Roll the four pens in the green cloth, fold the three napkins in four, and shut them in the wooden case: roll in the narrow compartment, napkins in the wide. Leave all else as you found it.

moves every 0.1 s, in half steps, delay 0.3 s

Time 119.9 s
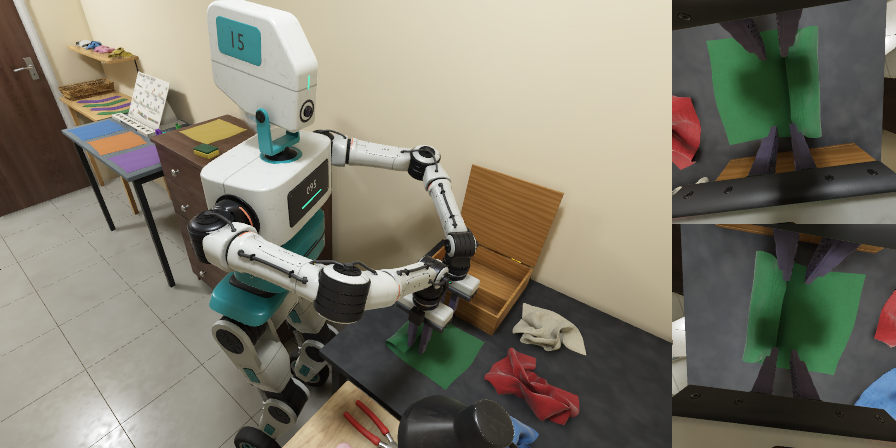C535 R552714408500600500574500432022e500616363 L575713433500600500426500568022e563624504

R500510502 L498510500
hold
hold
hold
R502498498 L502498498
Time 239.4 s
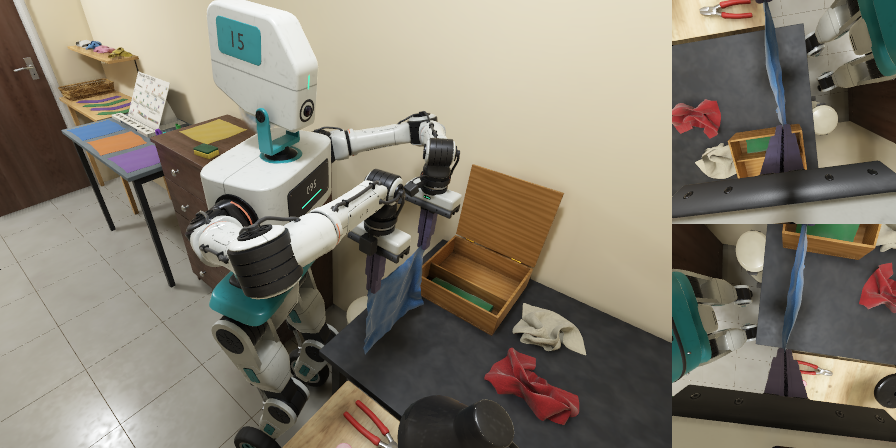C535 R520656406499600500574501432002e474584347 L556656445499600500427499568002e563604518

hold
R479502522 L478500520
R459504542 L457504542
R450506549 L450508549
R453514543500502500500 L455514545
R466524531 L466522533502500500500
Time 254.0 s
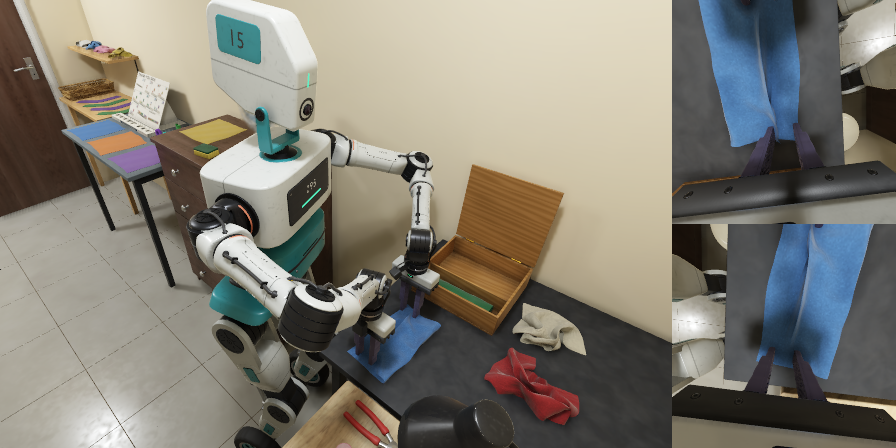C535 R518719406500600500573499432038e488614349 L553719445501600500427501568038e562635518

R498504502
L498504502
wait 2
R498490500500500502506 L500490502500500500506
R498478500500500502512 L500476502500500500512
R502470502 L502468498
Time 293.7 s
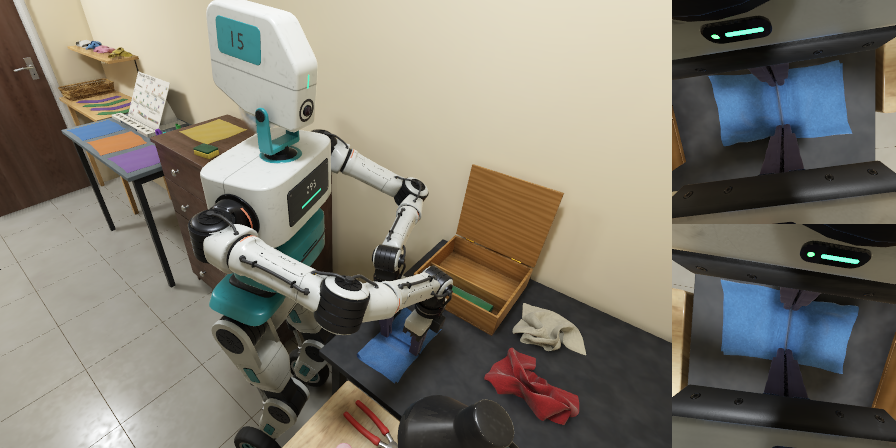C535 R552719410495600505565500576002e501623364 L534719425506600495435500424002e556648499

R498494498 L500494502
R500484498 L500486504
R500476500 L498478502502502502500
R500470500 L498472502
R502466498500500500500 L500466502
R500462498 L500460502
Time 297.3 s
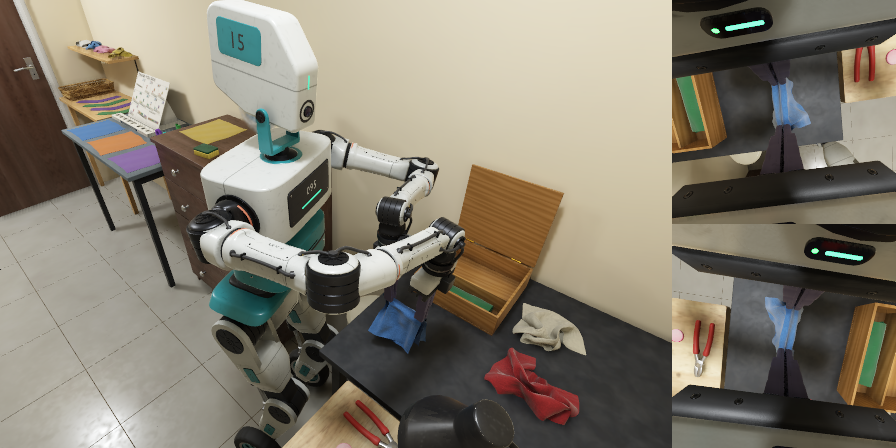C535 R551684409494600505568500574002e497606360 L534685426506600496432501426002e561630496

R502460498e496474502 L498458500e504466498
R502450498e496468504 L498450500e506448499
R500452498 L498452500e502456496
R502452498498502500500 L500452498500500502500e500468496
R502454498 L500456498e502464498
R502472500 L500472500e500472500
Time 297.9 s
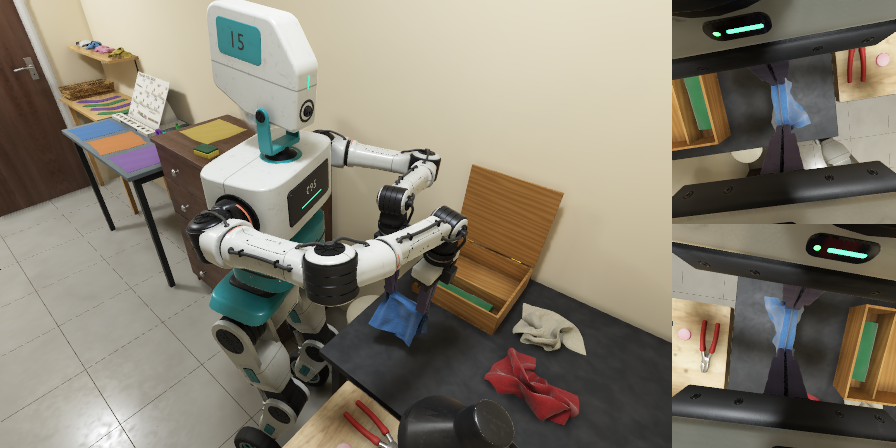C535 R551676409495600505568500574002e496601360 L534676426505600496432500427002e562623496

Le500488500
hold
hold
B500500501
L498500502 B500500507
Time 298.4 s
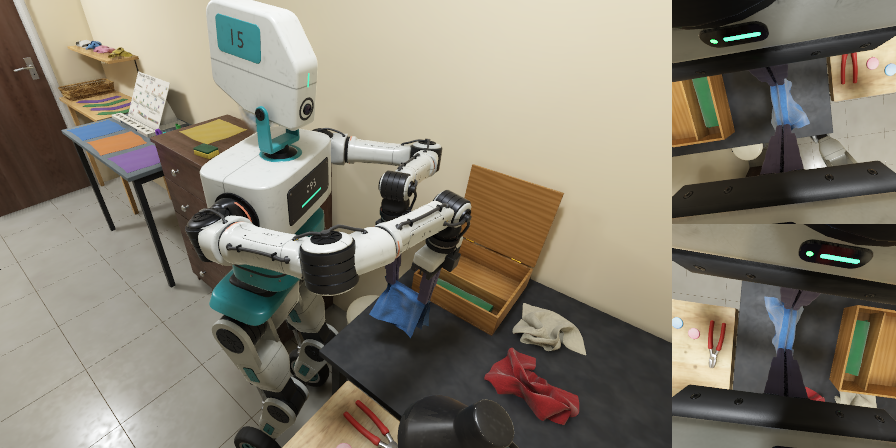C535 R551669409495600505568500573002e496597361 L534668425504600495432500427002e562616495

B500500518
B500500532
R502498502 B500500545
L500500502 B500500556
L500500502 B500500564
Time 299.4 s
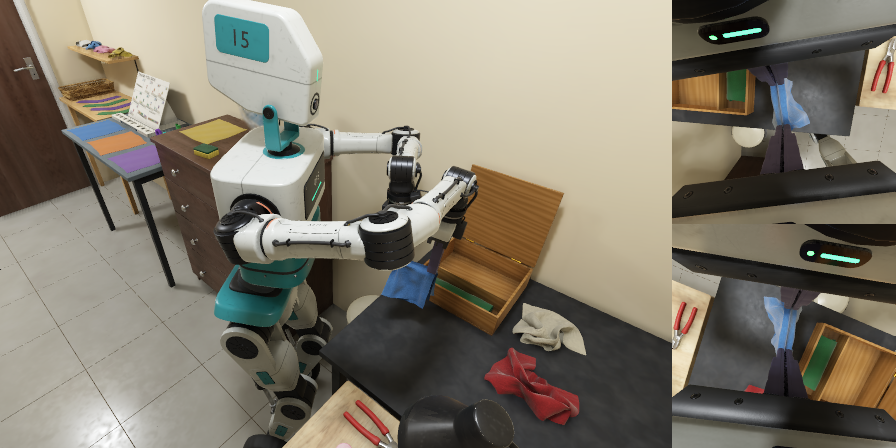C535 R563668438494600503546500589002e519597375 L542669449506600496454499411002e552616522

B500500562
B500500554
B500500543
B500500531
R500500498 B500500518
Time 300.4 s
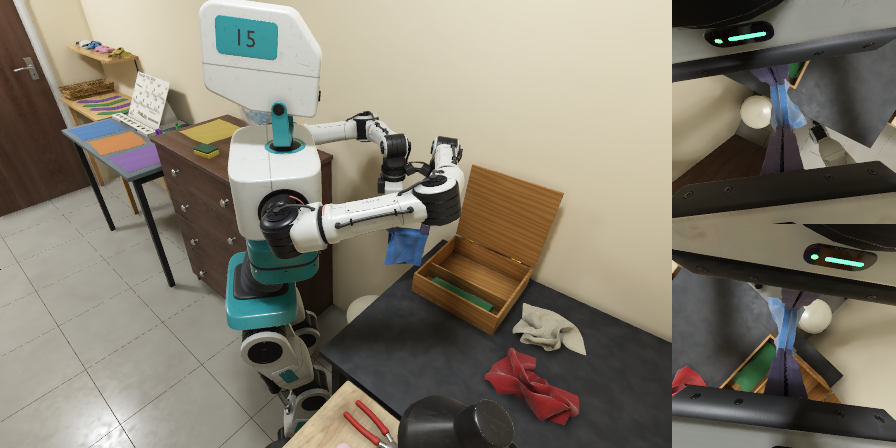C535 R565669478493600501513500599002e548597406 L542669481507600499487499401002e524616555

R500500500 L500500500
hold
hold
hold
hold
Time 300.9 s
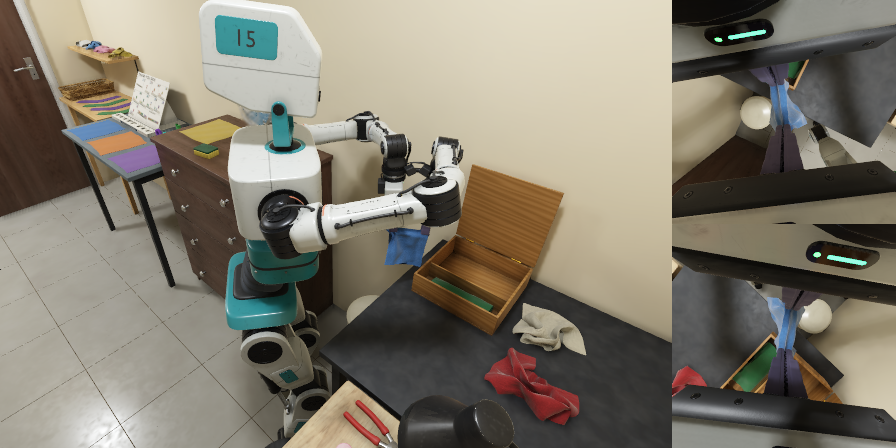C535 R565669478493600501513500599002e547597405 L542669481507600498486499401002e525616555

hold
hold
hold
hold
hold
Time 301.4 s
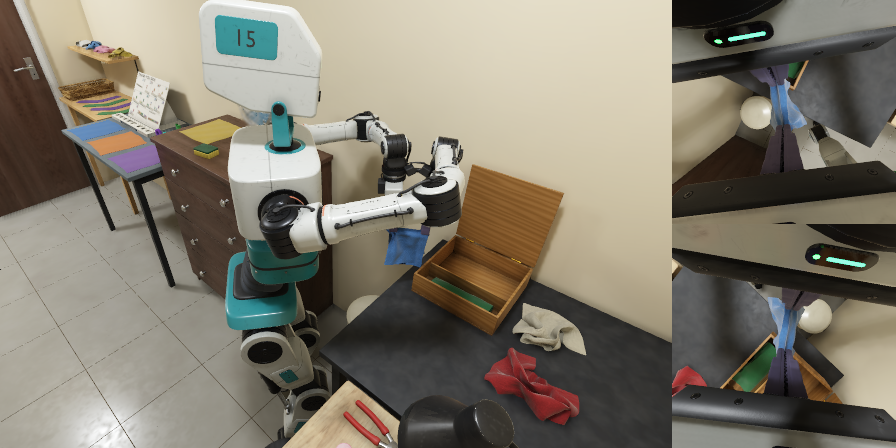C535 R565669478493600501513500599002e547597405 L542669481507600498486499401002e525616555

hold
hold
hold
R514500498502506500500 L516500504502506498500
R531500495506512499500 L532500505506510499500
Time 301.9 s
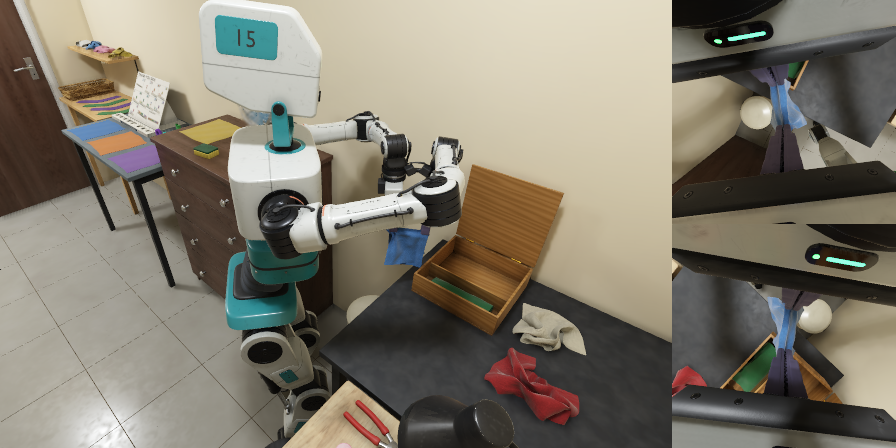C535 R565669478493600501513500599002e547597405 L542669481507600498486499401002e525616554

R543500495508514499500 L544500507508514499500
R547500495508516497500 L549500507508516497500
R553500496508520497500 L555500510510518497500
R557500496509522495500 L561500513510520497500
R563502495511522495500e499504490 L567502513513522495500
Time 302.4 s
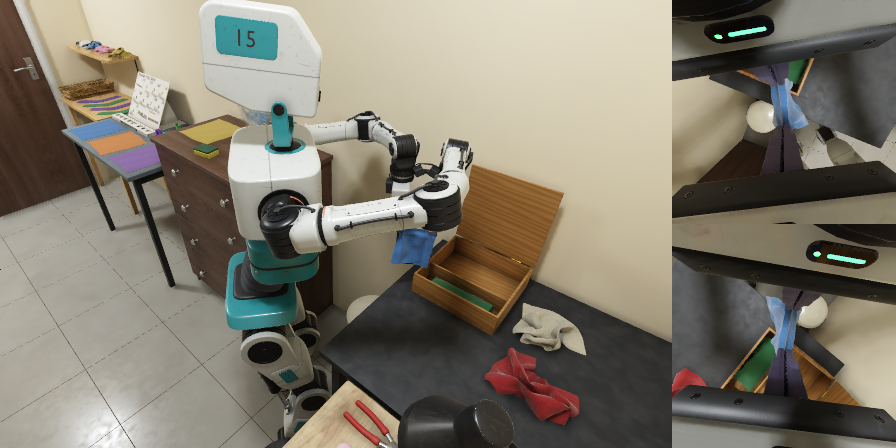C535 R572668477494600506522496597002e548598404 L549668482508600502477504403002e525615553

R565502495513522493500 L571502514513524493500
R567502495513524491500 L575502514513524491500
R567504497513524491500 L575504514515524492500
R566506499515522492500 L575506516515522492500
R564506499515522490500 L575506516513522489500
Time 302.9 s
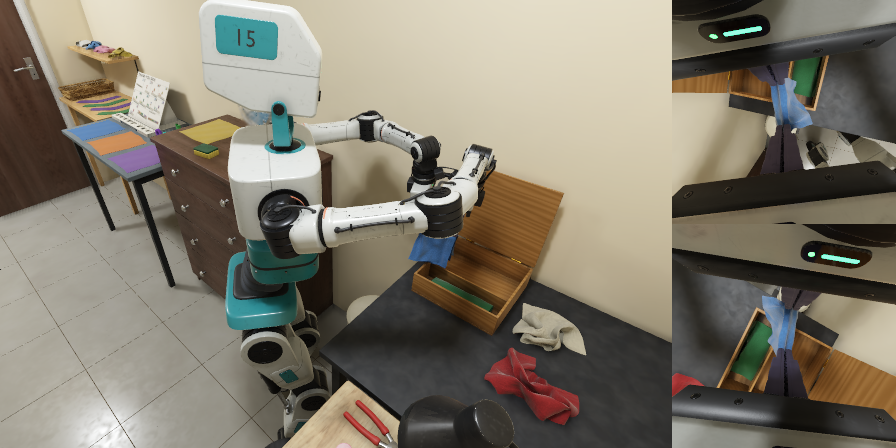C535 R588669476500599517541485590002e548600402 L567669486512599511459515410002e527613547

R560506501513520489500e501508494 L571506516513520489500e502490478
R558506502511518489500e500504500 L567506515513518489500
R552508504511516489500 L561506515513518489500
R546508503511514489500 L555508514511516489500
R540506502509514491500 L547506511509512491500
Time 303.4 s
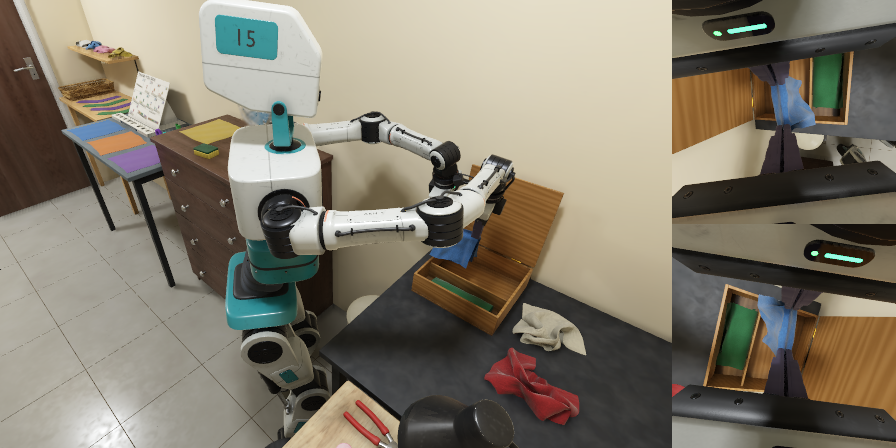C535 R606670476511595529556470577002e549605400 L586670490523595520444530423002e528611539

R534504504507512493500 L537506510509510493500
R520502502 L521504506
hold
L502502502500502500500
hold
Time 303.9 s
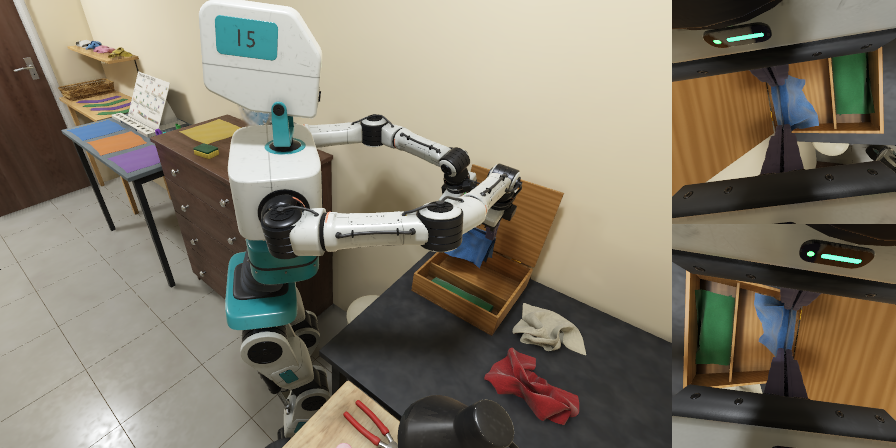C535 R616672477522591534563460567002e549608400 L599672493532591525438540433002e529611534

L500500502500500500500
hold
hold
hold
hold
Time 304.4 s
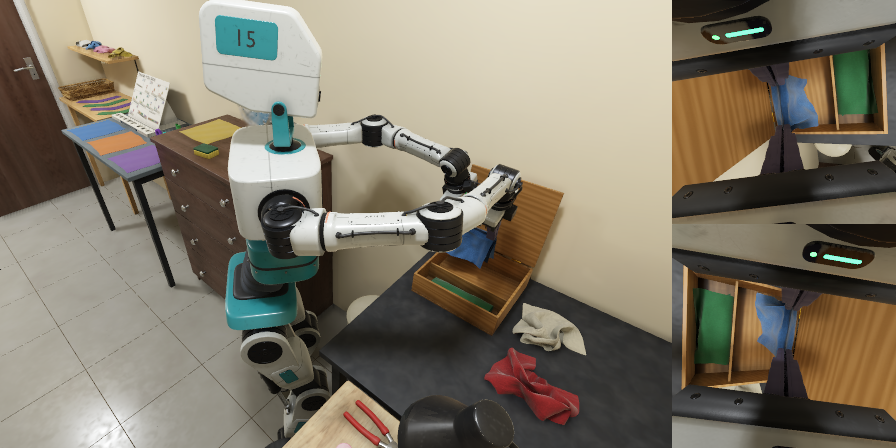C535 R617672477522591534562460567002e549608400 L599672493533591525437540433002e529611534

hold
hold
hold
hold
hold
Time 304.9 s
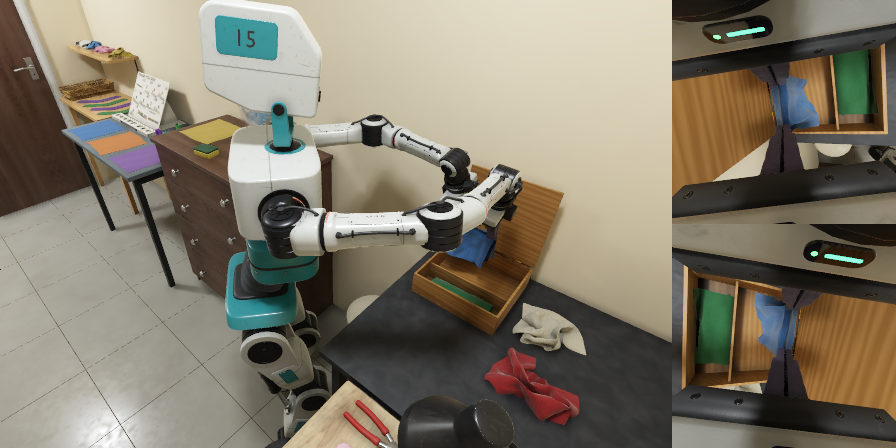C535 R617672477522591534562460567002e549608400 L599672493533591525437541433002e529611534

hold
hold
hold
hold
hold
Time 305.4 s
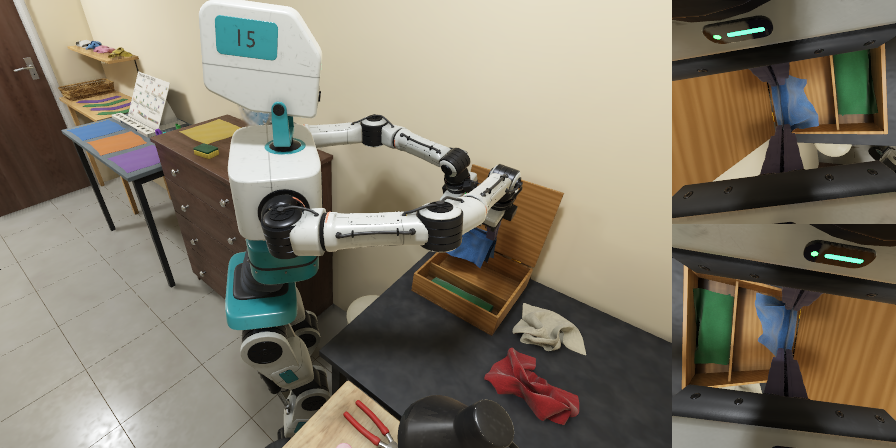C535 R617672477522591534562460567002e549608400 L599672493533591525438541433002e529611534

hold
hold
hold
R489498489498500502500 L487498489498500504500
R479494476495500506500 L476494477495500506500
R471494469493500507500 L469494470493500507500
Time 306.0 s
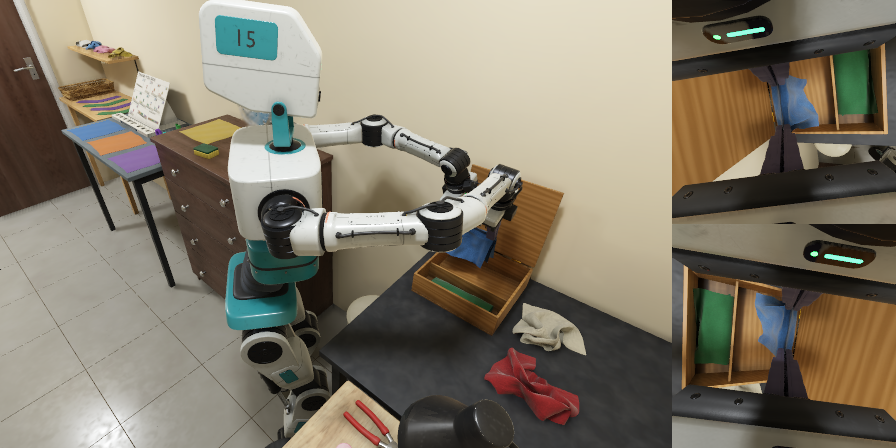C535 R617672477522591534562460567002e549608400 L599672493533591525437541433002e529611534

R469494466491500507500 L469494468493500507500
R467496466489500509500 L467498468493500509500
R468498464491502509500e494482481 L466498466491500509500e503496490
R466500462491500509500 L466500464491500509500e501496492
R464500460489500511500 L464502462491500511500
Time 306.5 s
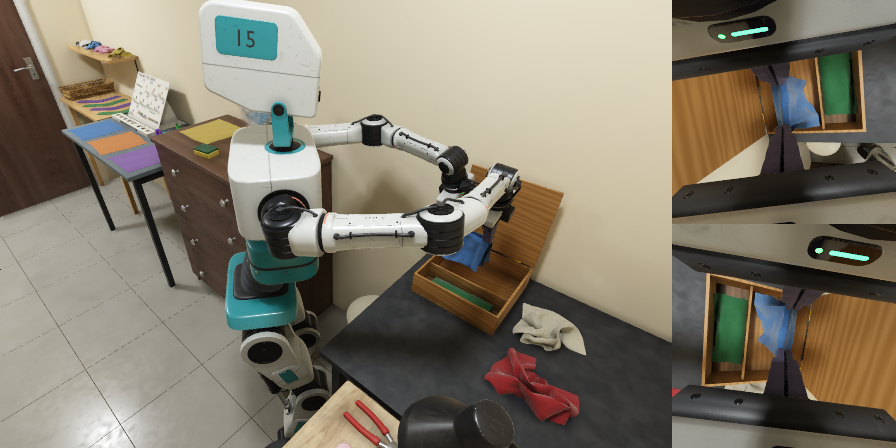C535 R611671471518594530564465569002e548606395 L594671487529594520436534432002e529611534

R460508459489500513500 L460508459489500511500
R458516457489500511500 L458516459489500511500
R460524457487500511500 L460524461489500513500
R468528464487500511500 L467528466489500513500
R484534482491500509500 L484534484491500509500
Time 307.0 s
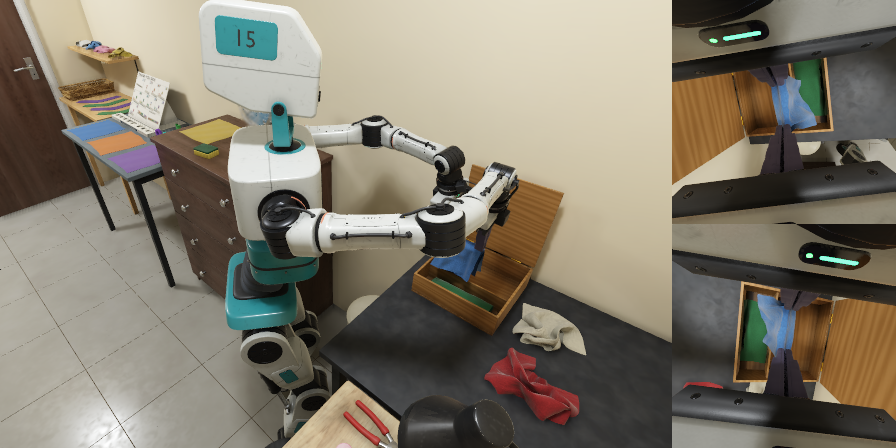C535 R602671461510597521567478571002e546603389 L584671477520597511433522429002e529612532

R502536500493500507500 L502536502493500505500
R516536516 L516534518
R525532527e511510543 L525532529
R533524534502500496500e511512543 L532526536502500498500
R536518536503500494500 L534520538504500496500
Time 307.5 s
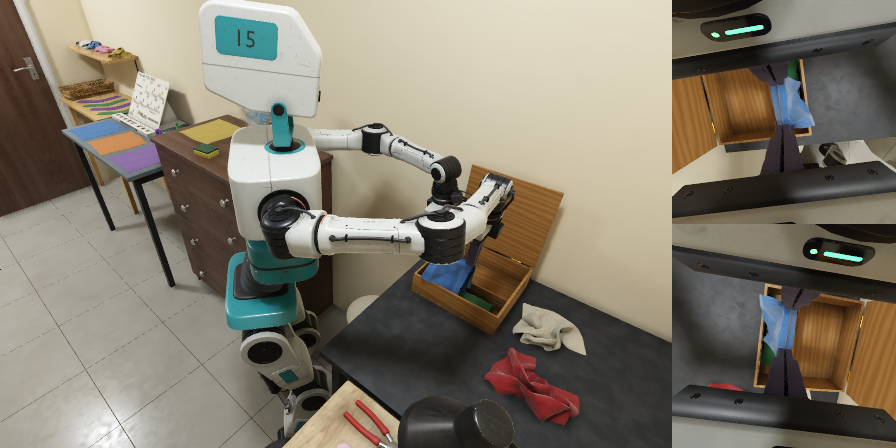C535 R595679454501599513568490573002e547605388 L578679470512599502432510427002e529618532

R536518534505502494500 L536518536507500495500
R534520534505500492500 L534520536507500495500
R533524534505500492500 L532524536507500495500
R533528534507500493500 L532528536507500495500
R531530532507500495500 L531530534507500495500
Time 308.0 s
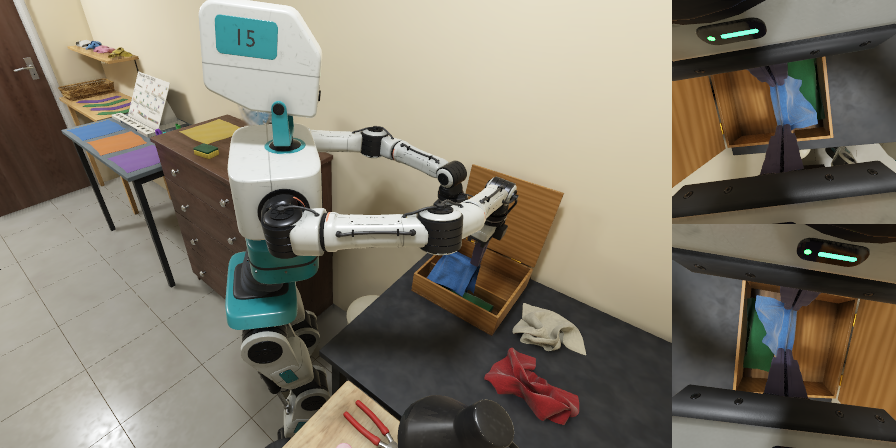C535 R604686463503599514568488572002e549610401 L586686479514599504432513427002e529621534

R531530530505500492500 L531530532507500493500
R529528527505500492500 L529528529507500493500
R529526527507502493500 L529526529507500493500
R529526527507502491500 L525526529507500493500
R525526525507500491500 L523526527507500493500e500502500
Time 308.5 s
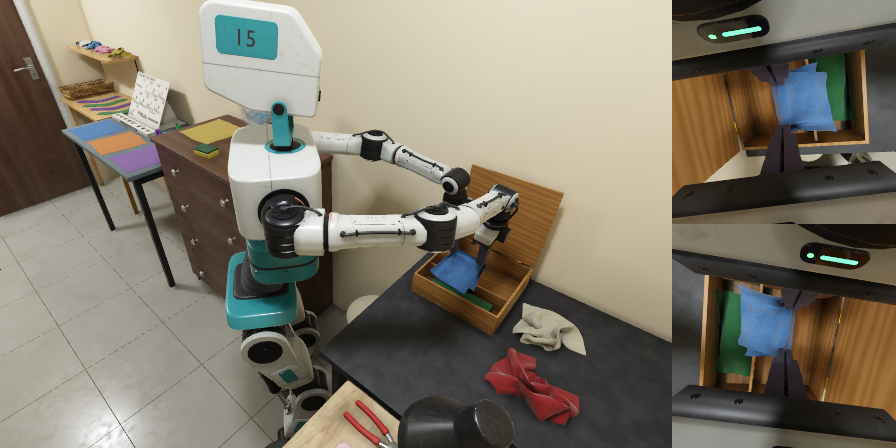C535 R612694472508598519567480572002e550617411 L595694488519598510433520428002e529624534

R522524522507500493500 L521524524507500495500e501504494
R520524518505500494500 L520524518507500495500
R518524516505500494500 L516526516505500494500
R517526514505500494500 L512524515505500494500
R513526513 L511524513504500496500
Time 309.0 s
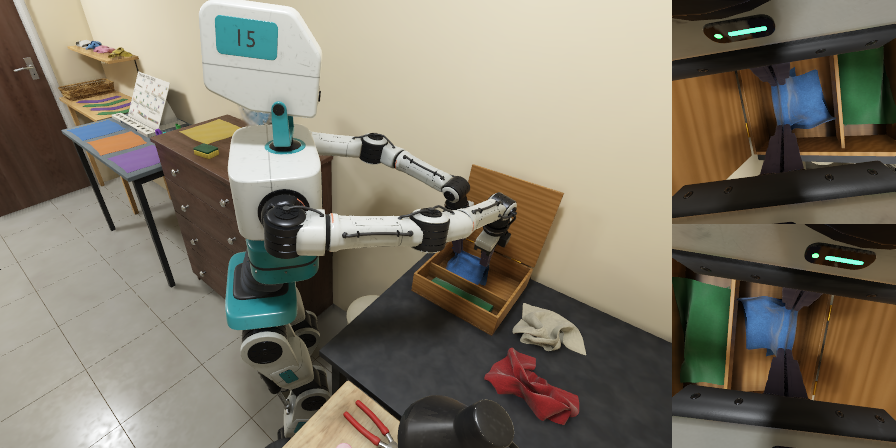C535 R618701479514596526566472570002e549624419 L601701496524596516435528430002e529626534

R511524511502500496500 L509524509504500496500
R511522509503502494500 L507522509
R510520505502502496500 L507520507502500498500
R508518505502500496500 L507520507504500498500
R506516505502500496500 L505518507
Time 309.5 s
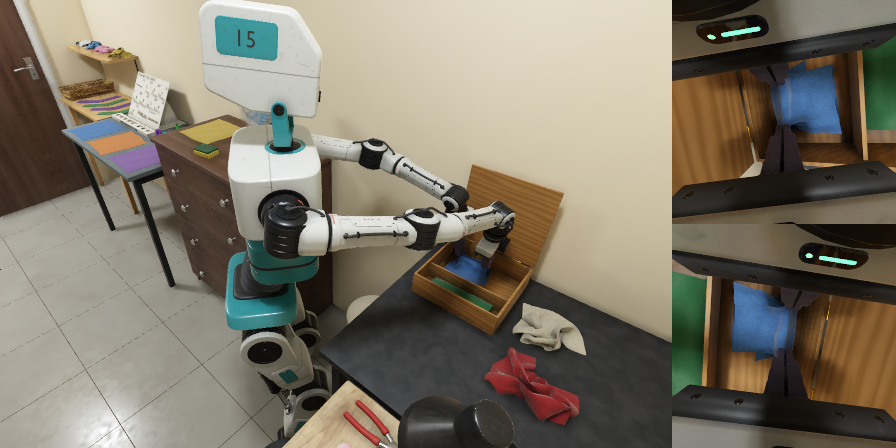C535 R622708483517594529564467569002e546630427 L605708499528594520436534431002e528630532

R506514505 L504514504502502496500
R506512505502500498500 L502512502
R502510502 L500508504
hold
R502500498
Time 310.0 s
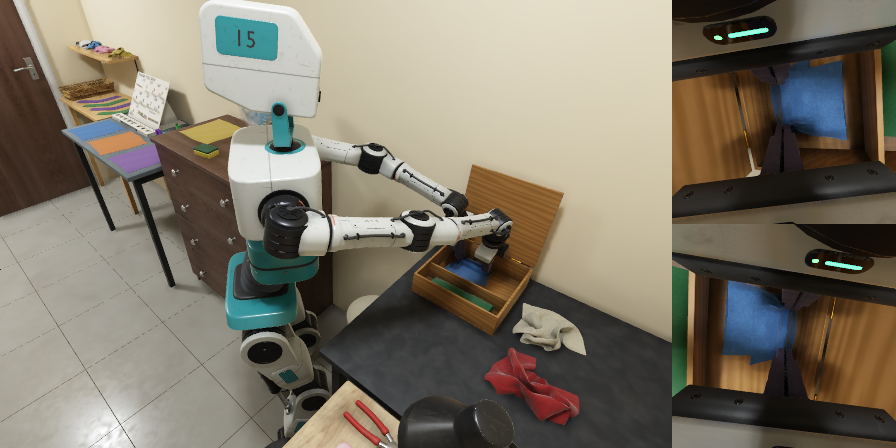C535 R624713485520593532564463568002e544633432 L607713501530593522436537432002e528633530

hold
hold
R498488498 L496490498
R495478493498500502500 L493480493500498502500
R491472487496500504500 L491470491498498504500
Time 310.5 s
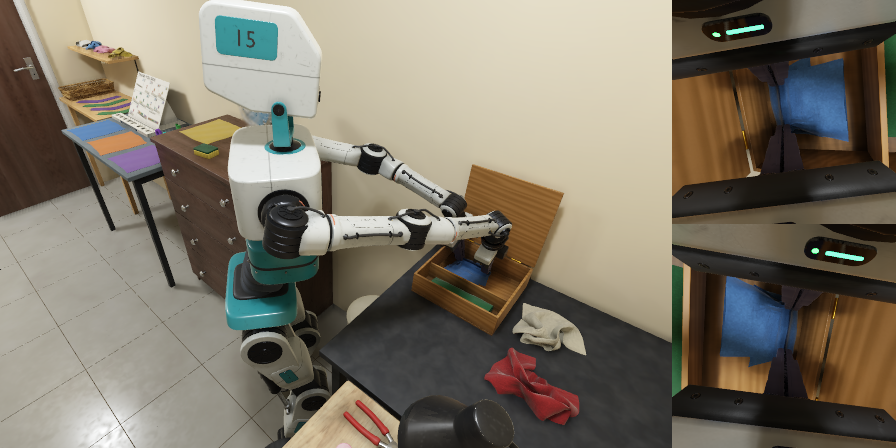C535 R624714485520593532563463568002e543634434 L607714501531593522436537432002e528633530

R487468487495500506500e512470467 L489468489495500506500
R484464484493500507500e509464473 L485464488493500507500
R482462480491500507500 L482462482493500509500
R480460478491500509500 L480460480493500509500
R477458473489500511500 L477460475491500509500
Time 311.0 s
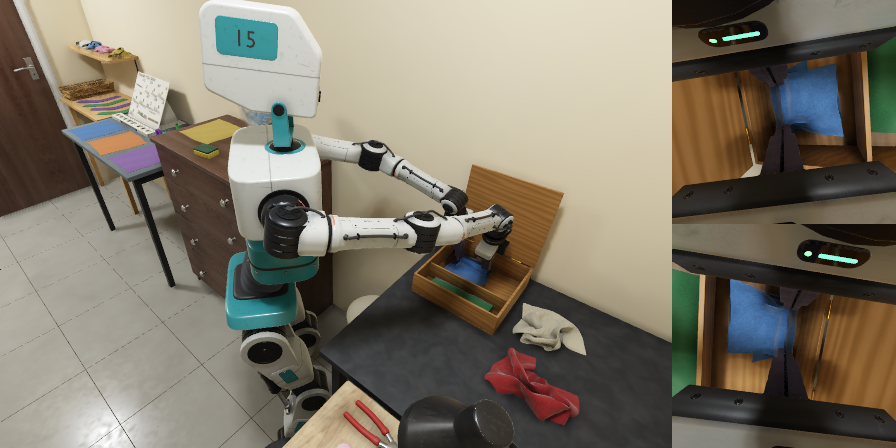C535 R622708483518594530564466569002e547629425 L605708499529594520436534431002e528631532

R473456473489500513500 L473458475489500511500
R471458471487500513500 L471458473486500515500e501478506
R469462468484500514500 L471462471486500515500e502478502
R469466466484500514500 L469468468486500515500
R467472466484500514500 L467474468486500515500
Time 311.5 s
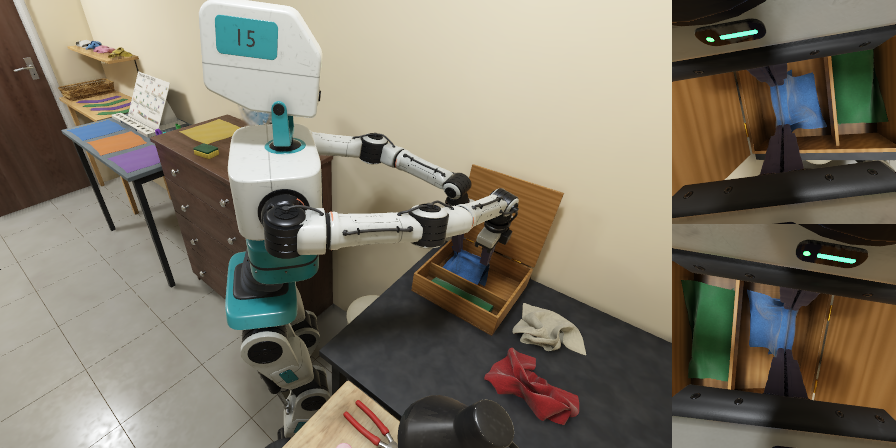C535 R617697477510597521567477571002e549621420 L599697493521597512434523429002e529626535

R468480464484500514500 L467482468486500515500
R469484466484500514500 L469486468486500515500
R469488468487500513500 L471490471487500513500
R471492471489500511500 L473494475489500511500
R477496473489500511500 L476496477491500509500
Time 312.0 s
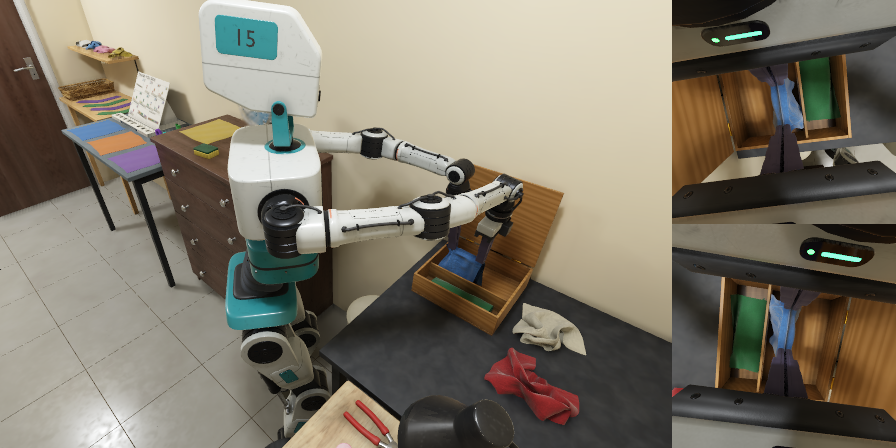C535 R608689468498600508568495573002e549615419 L591689484508600498432504427002e529622535

R488498485 L487498487
hold
L500500500500500502500
hold
hold
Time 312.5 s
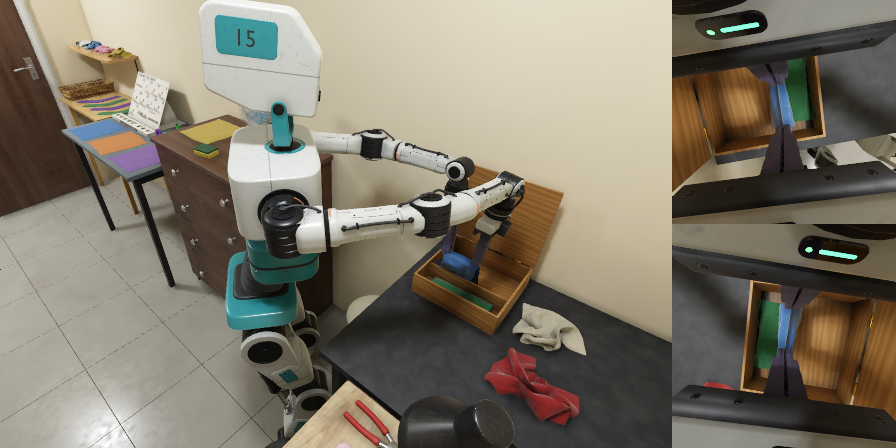C535 R602687462489599499568509573002e549614419 L585687478500599489432492427002e529624535

hold
hold
R500508500 L500508502
R502518502 L502518504
R507522507502500496500 L507522509502500498500
R515520514507500493500 L513520513507500495500
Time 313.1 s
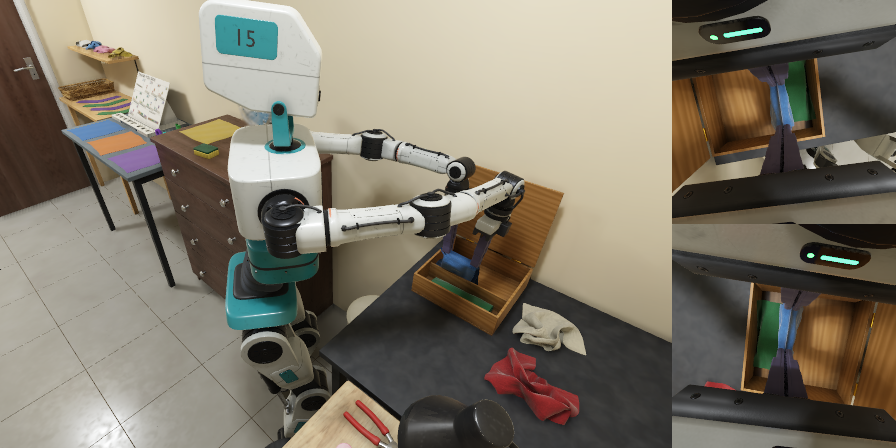C535 R602687462489599499568509573002e549614419 L585687478499599489432491427002e529624535

R522514521509500491500 L520514520511500491500
R525510525511500489500 L525510527513500487500
R529510529511500487500e500500500 L529508531513500487500
R531512530513500487500 L529510531511500487500
R533514532513500487500 L529516531511502487500
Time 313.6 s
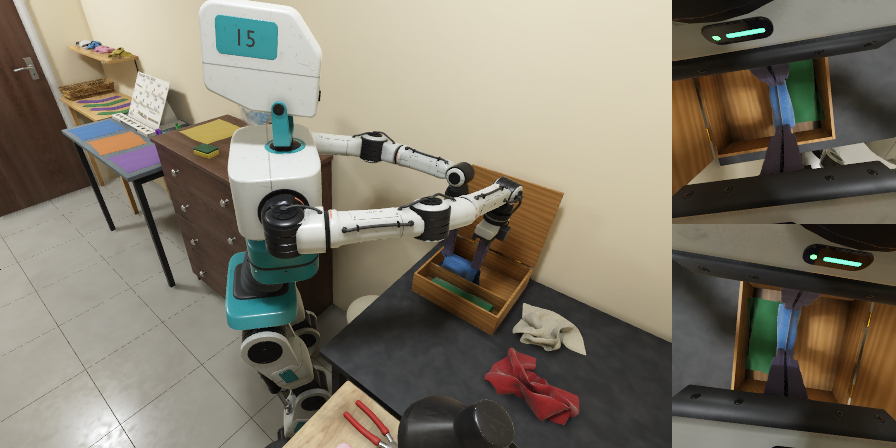C535 R605692465493600503568503573002e549617419 L588692481503600493432497427002e529625534

R531520532511500487500 L531520532513500489500e498494498
R529524529511500487500 L529524529513500489500e501496492
R529526527511500487500 L527526527511500489500e498510496
R525530525511502489500 L523530527511500489500e498514498
R524532523509502491500 L521532524509500491500
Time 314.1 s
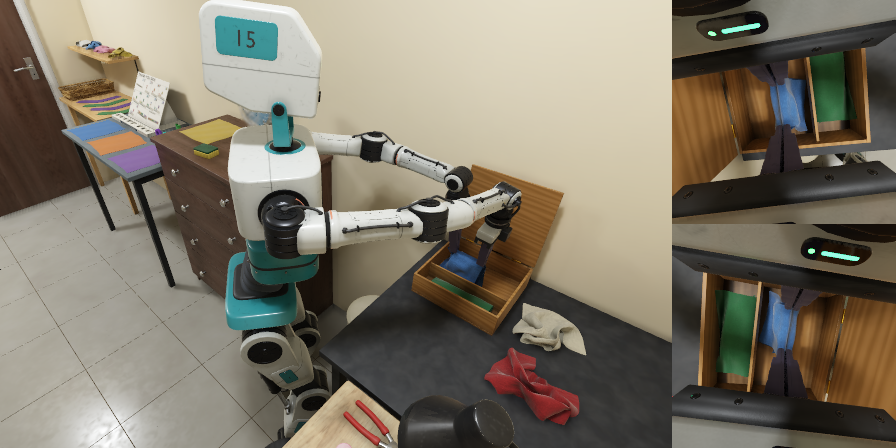C535 R613696473504599515568487573002e549619421 L596696489514599505432513428002e529625535

R522532521509500491500 L520532522509500491500
R522530521509500491500 L518532520509500491500
R520530516507500491500 L516530518509500493500
R516530516507500491500 L516528516509500493500
R517526514507500493500 L513526513507500493500
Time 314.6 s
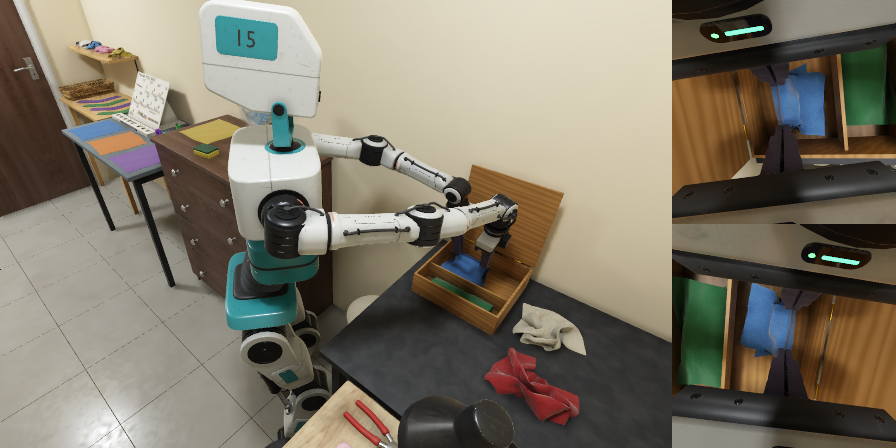C535 R619704480512596524566474570002e547626425 L602704496523596514434526430002e529628533

R515524512505500494500 L511524513505500494500
R509520511505500494500 L509522513504500496500
R507518509 L507518509504500496500
R504512500 L506510503
R502504502500500498500e500502500
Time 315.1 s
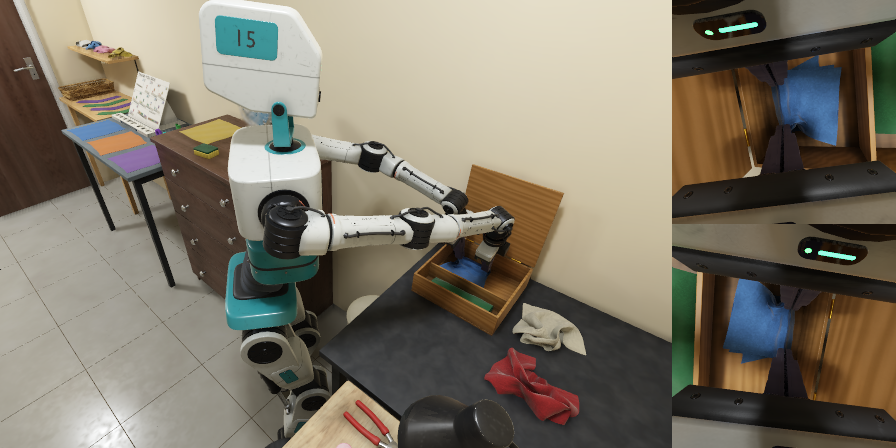C535 R623711484518593531564465568002e544632433 L606711500529593521436535432002e528632531

hold
hold
hold
hold
hold
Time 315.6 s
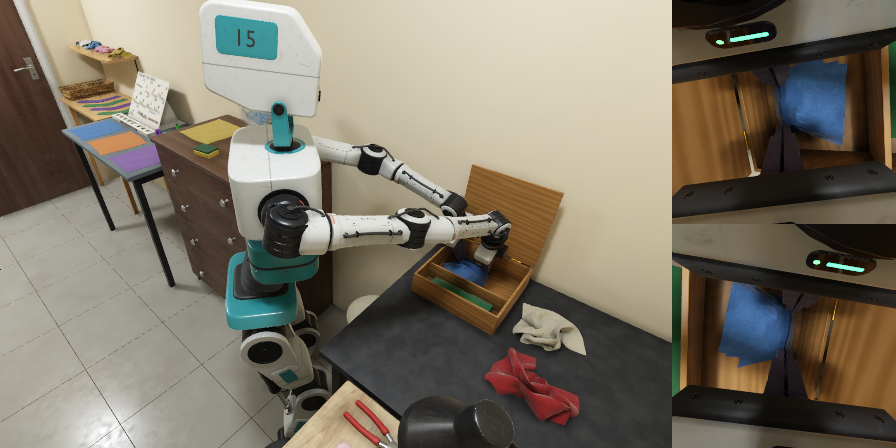C535 R624714485520592532563463568002e543634434 L607714501531592523437538432002e528633530

L500500502
R508502503504500496500e507502477 L504500504504500496500
R511502507507500493500e513502453 L505502507509500493500
R511502507509502491500e512502445 L507502507511500491500
R509500507511502491500 L507500509509500491500
R506500505507500493500 L503500506505500494500
L502502504502500498500
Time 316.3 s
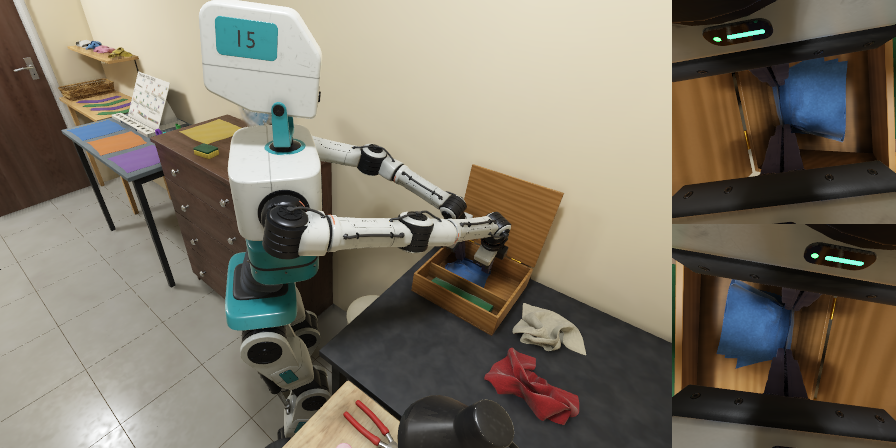C535 R625714486522591535562459567002e545634430 L608714502533591525438541434002e528634530

hold
hold
R498500498500500500510 L498500500502500500510
R498500498500500500514 L496500500502500500514
R498500496 L496500498
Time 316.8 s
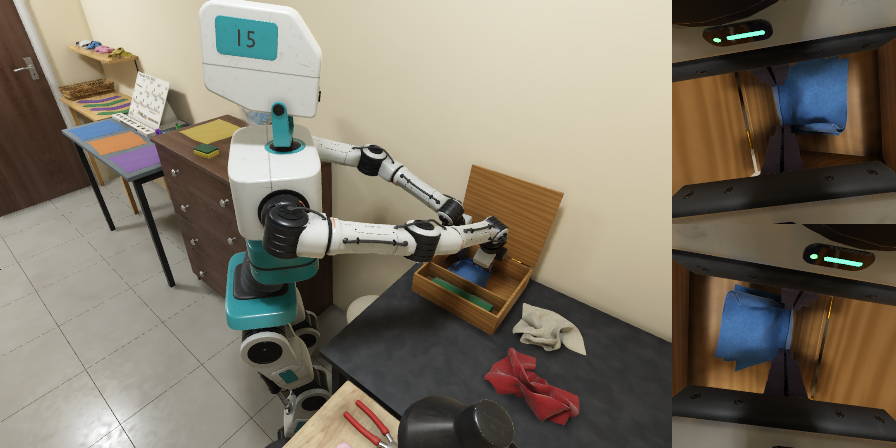C535 R626714487527588539560453565002e546635423 L609714503537588529439547436002e528634529

hold
hold
hold
L500500498
hold
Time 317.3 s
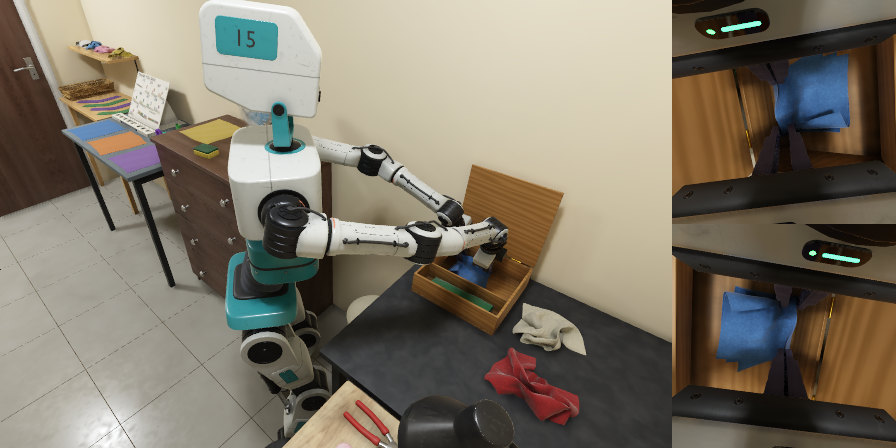C535 R626714487527588539560453565002e547634421 L608714503537588530439547436016e528634529

hold
hold
R500496500 L500496500
R500490500 L500490500
R500482498502500498500 L500482500500498498500
R498478500502500498503 L498476500500498498503
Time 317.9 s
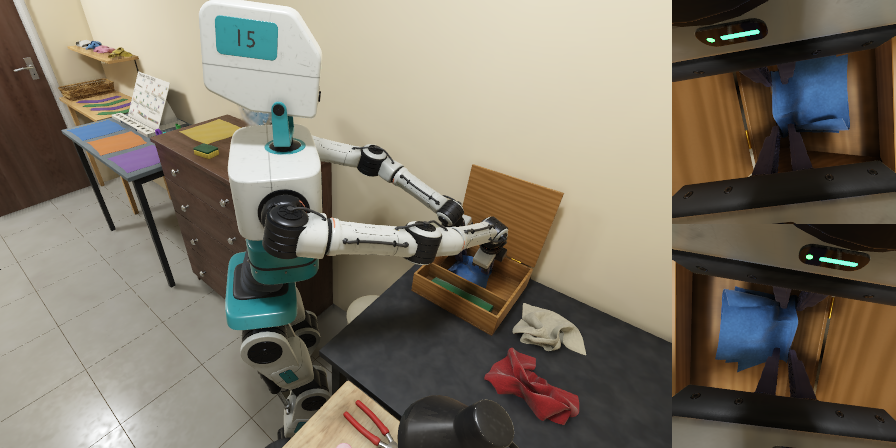C535 R626714487527588539560453565016e547634421 L608714503537588530439547436016e528634529

R498472498500500500500 L498470500500500500500
R496464498498500504507 L498464498498500502508
R493454489495500506500 L493456491495500506500e503472510
R488446485493500507506 L486446484493500507507e505466511
R480442480491500509500 L480442480491500509500e505466511
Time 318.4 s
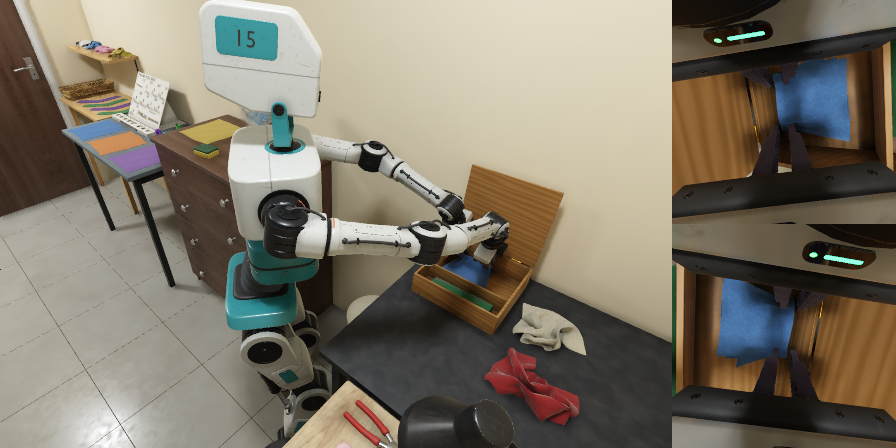C535 R625708486527588539560453564023e548631417 L608708503538588530440547436016e528631531

R476442479491500509500 L478442478491500509503e503466510
R476446477489500511500 L478446478491500511500
R477454475489500511504 L476452477489500511500
R476458477489498511500 L478460478489500511500
R476464477491498511500 L478466478491500511500
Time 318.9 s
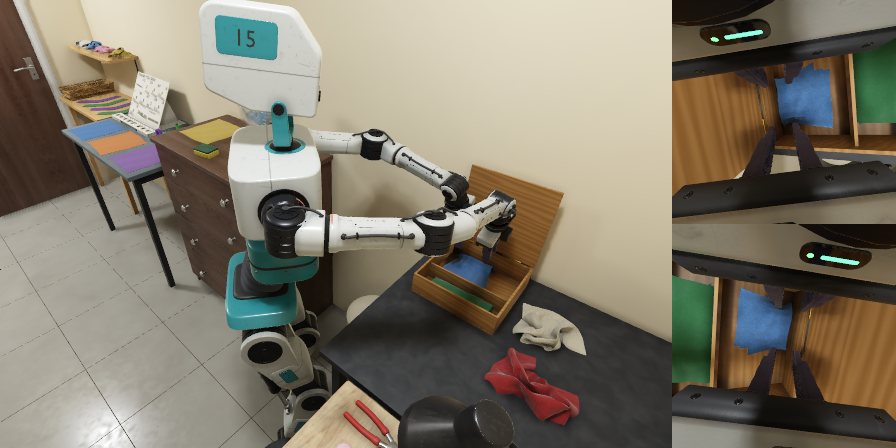C535 R621693482521592533563462567029e550621412 L604693498531592523437538433032e529623534

R480472480491500509500 L480470478491500509500
R484478482493500507500 L482478482493500507503
R489488489495500506500 L489488491
R496496496
hold
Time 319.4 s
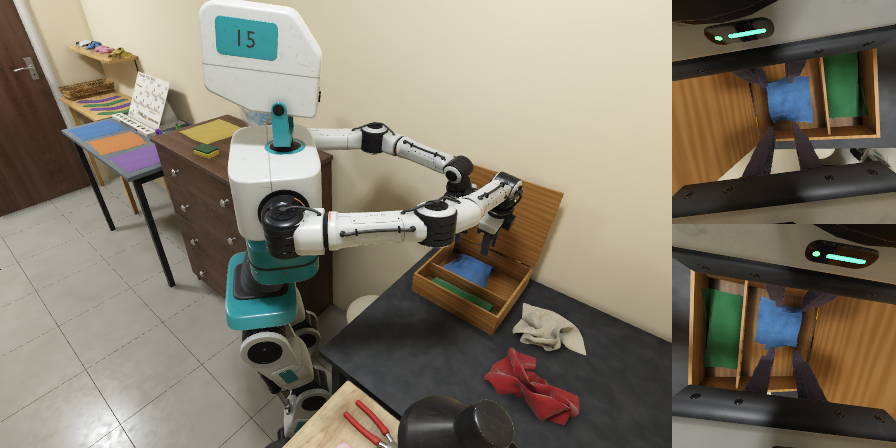C535 R615683475513596524566474571033e550614411 L598683492523596514434526429032e529618535

hold
hold
hold
R500496482500508502500e500490486 L494496499500502502500
R498492462498514504500e497484470 L488494501500506504500
R498490449497518506500e496484463 L484490500500508504500
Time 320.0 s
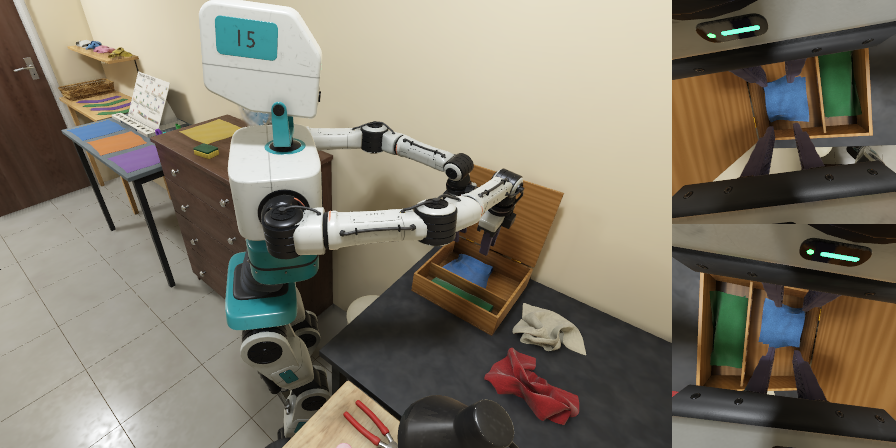C535 R614682475511597522566476571033e550613411 L597682491522597513434524429035e529617535

R496492445497522506500 L482490502500508504500
R497492439497524508500 L479490504499508506500
R495492433497526508500 L477490504499510508500
R494492431497528508500 L477488504499510508500
R492494427495530510500 L474490503499512506500
